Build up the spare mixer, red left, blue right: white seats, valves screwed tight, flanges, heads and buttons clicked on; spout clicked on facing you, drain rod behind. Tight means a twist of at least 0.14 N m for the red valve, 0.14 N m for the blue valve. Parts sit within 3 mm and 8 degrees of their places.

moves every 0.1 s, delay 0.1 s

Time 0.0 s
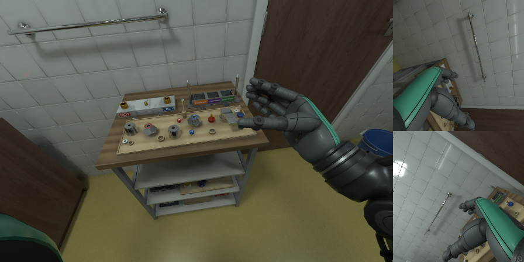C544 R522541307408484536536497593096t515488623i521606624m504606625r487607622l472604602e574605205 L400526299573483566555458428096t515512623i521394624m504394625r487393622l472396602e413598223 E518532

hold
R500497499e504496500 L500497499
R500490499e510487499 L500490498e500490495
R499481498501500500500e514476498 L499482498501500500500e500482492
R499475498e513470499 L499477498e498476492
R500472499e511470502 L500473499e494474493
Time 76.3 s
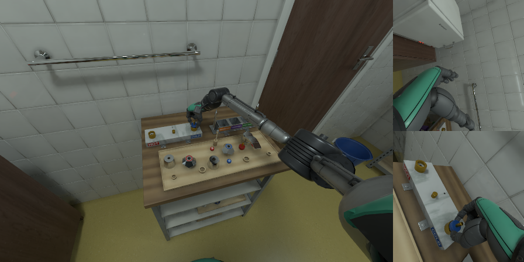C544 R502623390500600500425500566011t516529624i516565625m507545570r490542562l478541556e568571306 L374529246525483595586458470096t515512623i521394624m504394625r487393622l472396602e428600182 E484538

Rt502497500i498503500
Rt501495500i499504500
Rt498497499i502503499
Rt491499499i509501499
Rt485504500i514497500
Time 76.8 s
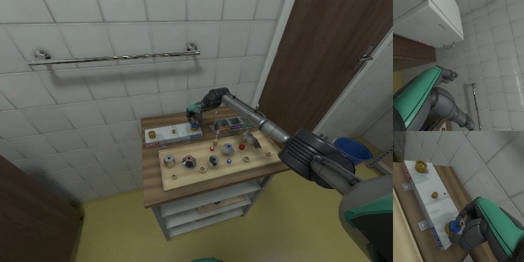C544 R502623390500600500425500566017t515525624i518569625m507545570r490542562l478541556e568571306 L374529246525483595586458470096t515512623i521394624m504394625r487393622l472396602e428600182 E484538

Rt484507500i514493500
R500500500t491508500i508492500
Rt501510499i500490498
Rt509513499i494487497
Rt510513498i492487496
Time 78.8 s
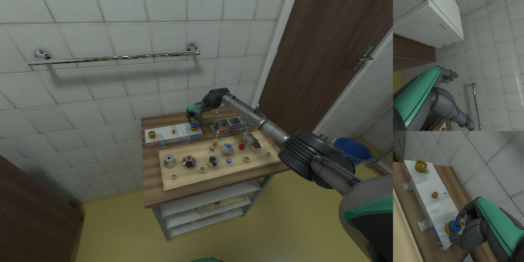C544 R502623390500600500425500566017t511524624i521569625m507545570r490542562l478541556e568571306 L374529246525483595586458470096t515512623i521394624m504394625r487393622l472396602e428600182 E484538

Rt488508499i511493499
Rt497510499i503491499
Rt506512499i496488498
Rt510513498i492486496
Rt512509499i494490497
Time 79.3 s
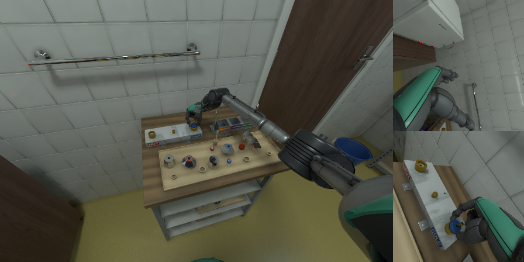C544 R502623390500600500425500566003t502534624i530559625m507545570r490542562l478541556e568571306 L374529246525483595586458470096t515512623i521394624m504394625r487393622l472396602e428600182 E484538

Ri494491496
Rt512509498i494491496
Rt512509497i493490495
Rt513510496i493489495
Rt513511496i493489496
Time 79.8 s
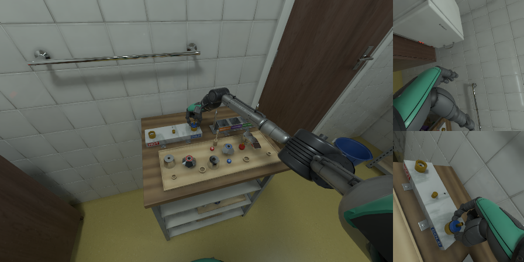C544 R502623390500600500425500566008t507530624i524562625m507545570r490542562l478541556e568571306 L374529246525483595586458470096t515512623i521394624m504394625r487393622l472396602e428600182 E484538

Rt512513496i494488496
Rt511515496i495487496
hold
Rt504500500i498501500
Rt502497499i499504500
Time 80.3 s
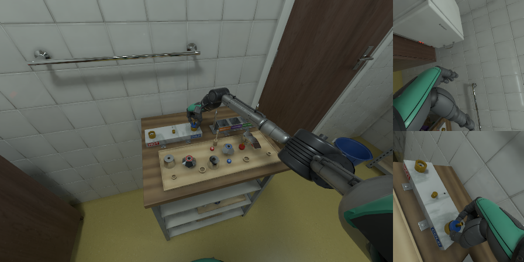C544 R502623390500600500425500566012t517528624i515565625m507545570r490542562l478541556e568571306 L374529246525483595586458470096t515512623i521394624m504394625r487393622l472396602e428600182 E484538

Rt502496499
Rt497497499i503503499
Rt489500500i510500500
Rt484504500i515496500
Rt485507500i514493500
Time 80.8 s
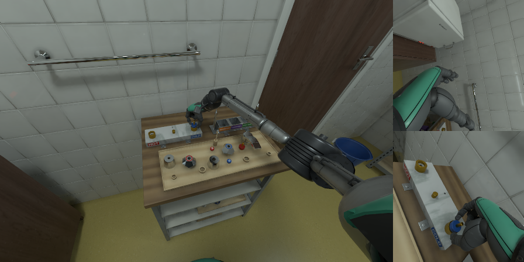C544 R502623390500600500425500566016t508526624i525568625m507545570r490542562l478541556e568571306 L374529246525483595586458470096t515512623i521394624m504394625r487393622l472396602e428600182 E484538

Rt493508500i506492499
Rt503511499i498489498
Rt510514498i493487496
Rt512509499
Ri494490497
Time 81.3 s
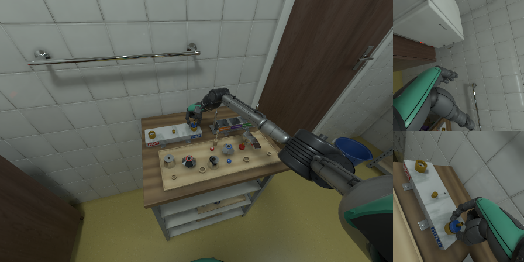C544 R502623390500600500425500566003t503534624i529559625m507545570r490542562l478541556e568571306 L374529246525483595586458470096t515512623i521394624m504394625r487393622l472396602e428600182 E484538

Rt512508499i494490497
Rt512509498i493490496
Rt513510497i493490496
Rt514510496i493490495
Rt515511496i493489495
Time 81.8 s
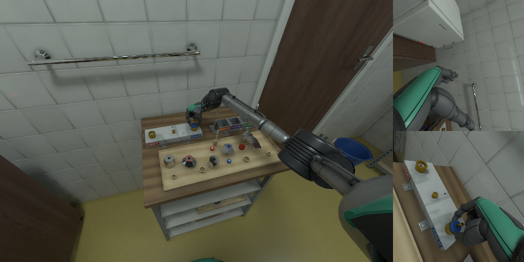C544 R502623390500600500425500566007t505531623i524562625m507545570r490542562l478541556e568571306 L374529246525483595586458470096t515512623i521394624m504394625r487393622l472396602e428600182 E484538

Rt516512496
Ri496488496
Rt512513497
Rt511508498i498493498
Rt511500500i497502500
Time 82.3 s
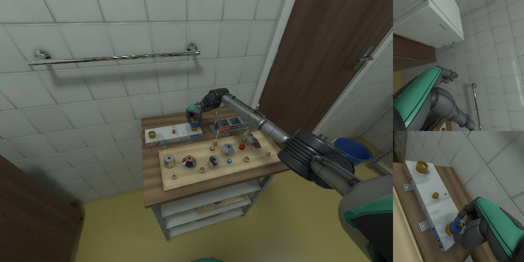C544 R502623389500600500425500566010t507529623i517563625m507545570r490542562l478541556e568571306 L374529246525483595586458470096t515512623i521394624m504394625r487393622l472396602e428600182 E484538

Rt512495500i497506500
hold
Rt502497500
Ri500501500
Ri501501500
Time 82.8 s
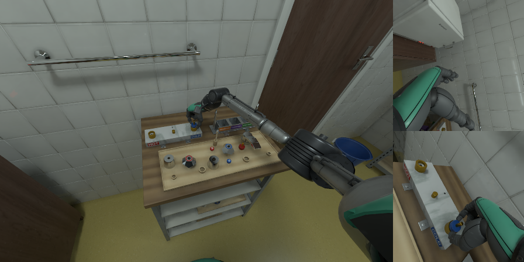C544 R502623390500600500425500566018t518523623i515569625m507545570r490542562l478541556e568571306 L374529246525483595586458470096t515512623i521394624m504394625r487393622l472396602e428600182 E484538

Ri500500501
Rt498500501m500499503r500500502l500499501
Rm499499504r500498504l501498503
Rt498500501
Ri500500499r500500502l500500502
R499499499m500500501r500500501l500500501
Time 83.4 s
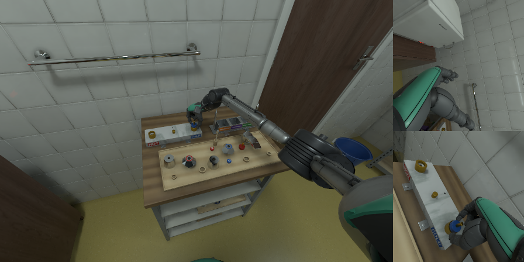C544 R502623390500600500425500566018t515523625i515569626m506544574r490540566l479539559e568571306 L374529246525483595586458470096t515512623i521394624m504394625r487393622l472396602e428600182 E484538

hold
R500500499
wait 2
Rt500502500
Rt500506500i500496501
hold
Rt499506500i500495500
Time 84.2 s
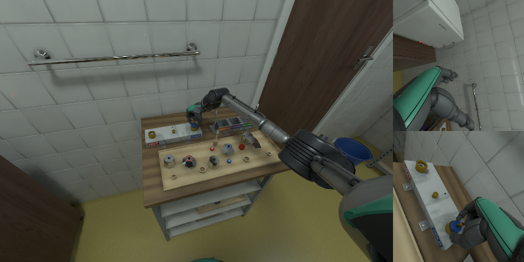C544 R502623389500600500425500566013t515527625i515567626m506544574r490540566l478539560e568571306 L374529246525483595586458470096t515512623i521394624m504394625r487393622l472396602e428600182 E484538

Rt499501500i500495500
Rt501513496i502486496m500500499r500500498l500501499
Rt502525491i504475491m500500497r500500497l501500497
Rt504533486i506468485r500500497l501501497
Rm500500497r500500497
R500499500500505500500t504533486i506468485m500500497r500500497l501500498
R500499500500513500500m500500497r500500497l500500498
R500499500500518500500m500500497r500500497l500500498
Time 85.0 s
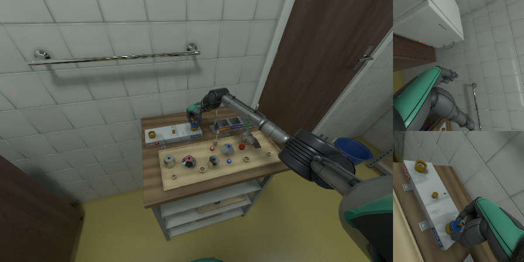C544 R502623389500600500429500570010t515529624i516564626m506544570r490540562l479540556e569572305 L374529246525483595586458470096t515512623i521394624m504394625r487393622l472396602e428600182 E484538

R500499500500520500500
R501499500500520500500t507533486m500500497r500501497l500501498
R501499500500520500500
R501499500500516500500t511533486m500500497l500501498
R502499501500510500500t513533486i504469486m500500497r500501498l500501498
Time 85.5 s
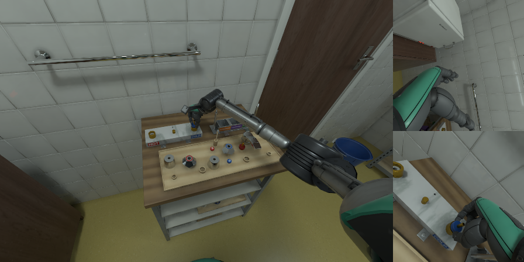C544 R502623389500600500458500591009t508530624i517564626m506544566r490541558l478541553e569574304 L374529246525483595586458470096t515512623i521394624m504394625r487393622l472396602e428600182 E484538

R502499501500505500500
R502499501500504500500t516533486m500501499r499501499
R501500500500500500500
hold
Rt518534485r500501500
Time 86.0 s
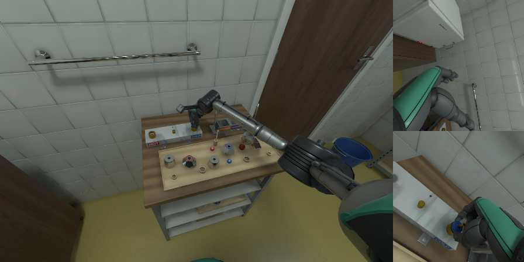C544 R501623389499600500463499593009t507530624i517563625m506545563r490542556l478542551e568574304 L374529246525483595586458470096t515512623i521394624m504394625r487393622l472396602e428600182 E484538

hold
Rt519534485
Rt517529489i504474489
Rt508513497i501489497
Rt500500499i502500500
Rt500499500i502501500
Rt500499500i500501500
Rt501499500i500502500
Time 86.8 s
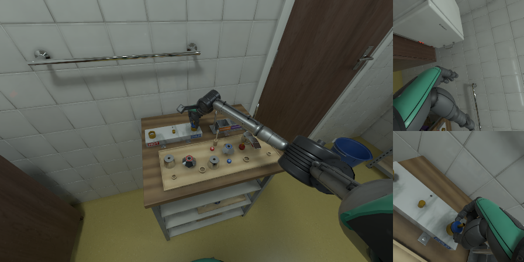C544 R502623389499600500463499593012t507528624i517565626m506545563r490543556l478542551e568574304 L374529246525483595586458470096t515512623i521394624m504394625r487393622l472396602e428600182 E484538

Rt501496500i500503500
Rt504492500i499509499m500499505r500500503l500499501
Rt505493501i498507500m500498507r500499504l501498505
Rt505497501i499503500m500498508r500498507l500499504
R499498500i499499500m500500506l500499503
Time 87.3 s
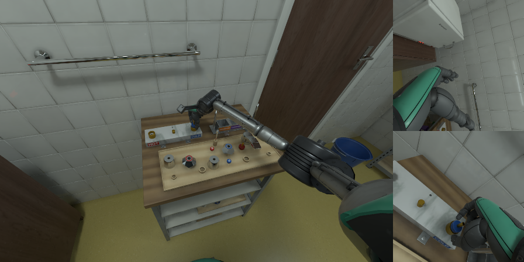C544 R502623389499600500463500593024t512520624i515574626m506543569r490542560l478540554e568574304 L374529246525483595586458470096t515512623i521394624m504394625r487393622l472396602e428600182 E484538

R499488500t502501500r500499505l501498503
R500475499m500501502r500500502l501499503
R509470492501499498500r500500502
R519472483503497495500l500500501
R528478475504495492500m500500501l500500501
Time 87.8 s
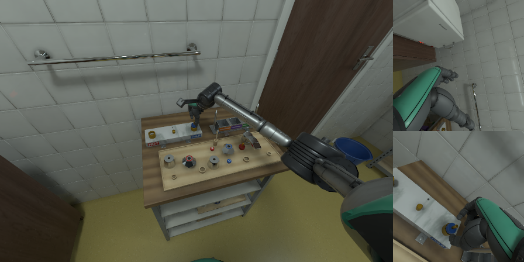C544 R503615388501600501463499593022t514521625i515573625m506544574r490540565l479539558e571572304 L374529246525483595586458470096t515512623i521394624m504394625r487393622l472396602e428600182 E484538

R534484470504495490500
R537488468504495490500l500501501
R537488467505494490500
R537489467505494489500e542483480
R537489467504494489500
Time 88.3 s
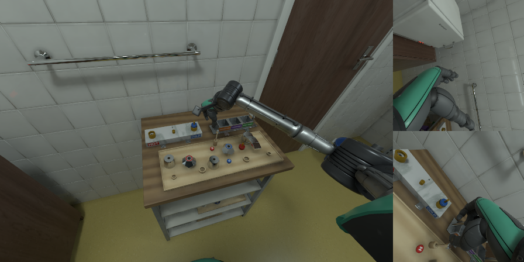C544 R523605371518597513453497588022t514521625i515573625m506544574r490540566l478539559e597567294 L374529246525483595586458470096t515512623i521394624m504394625r487393622l472396602e428600182 E484538

R538492468504494489500
R538495470505494489500
R537509478504495491500
R534525489502497494500
R527536500500499497500
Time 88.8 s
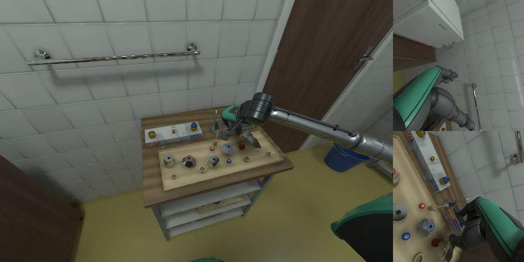C544 R543604357534591524444499583022t514521625i515573625m506544574r490540566l478539559e614555280 L374529246525483595586458470096t515512623i521394624m504394625r487393622l472396602e428600182 E484538

R520539508
R514534509
R510525506
R506514503
R502505501
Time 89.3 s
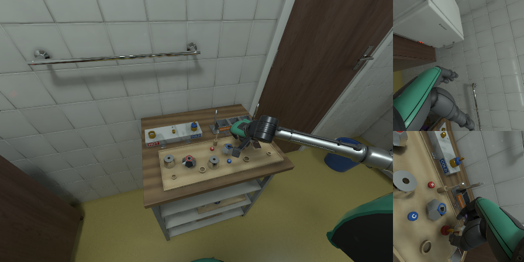C544 R553621360535591523444500583022t514521625i515573625m506544574r490540566l478539559e615557278 L374529246525483595586458470096t515512623i521394624m504394625r487393622l472396602e428600182 E484538

hold
hold
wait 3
R499499500
hold
hold
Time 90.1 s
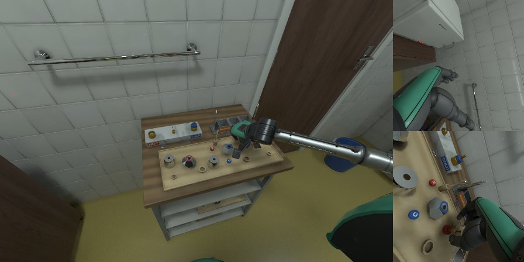C544 R552622360535591524444500583022t514521625i515573625m506544574r490540566l478539559e615558278 L374529246525483595586458470096t515512623i521394624m504394625r487393622l472396602e428600182 E484538

R502506502
R505512504
R506516504
R506516505
R506515504
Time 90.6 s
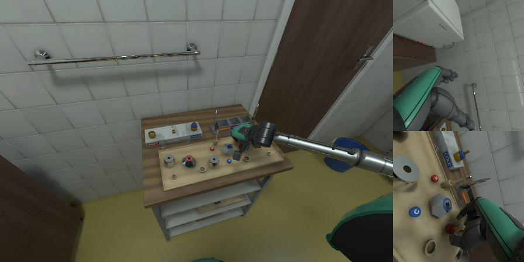C544 R555628362535591524444500583022t514521625i515573625m506544574r490540566l478539559e614560278 L374529246525483595586458470096t515512623i521394624m504394625r487393622l472396602e428600182 E484538

R505511503
R503508502
R502505501
hold
hold
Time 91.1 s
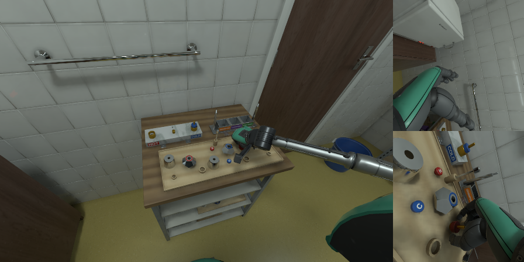C544 R556632363535591524444500583022t514521625i515573625m506544574r490540566l478539559e614561278 L374529246525483595586458470096t515512623i521394624m504394625r487393622l472396602e428600182 E484538

R500500500
hold
Rt501503500i500497500
Rt501506500i500495500
Ri500495500
Rt500505500i500495500
Rt500505500i500495500
Rt500505500i500495500
